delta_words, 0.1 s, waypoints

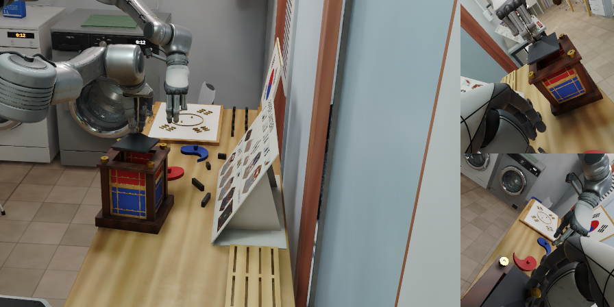R -217 585 1426, 1 100 -1, 15 0 99, 7, tips 17 40 133, 25 65 135, 6 62 134, -11 46 60. L -143 639 1666, 0 100 0, -13 0 99, 27, tips 15 -29 134, 25 -72 135, 7 -72 135, -11 -43 71. Base. Camera 842, 2 41 91, 100 -4 0

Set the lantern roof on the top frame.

R left 3 down 10 away 4 ccw 2 tipleft 1 close 7t501525489i497485494m500489495r500499501 L near 1 tipaway 0 open 1t500499499i500500500m500499500r499500500 B500500500
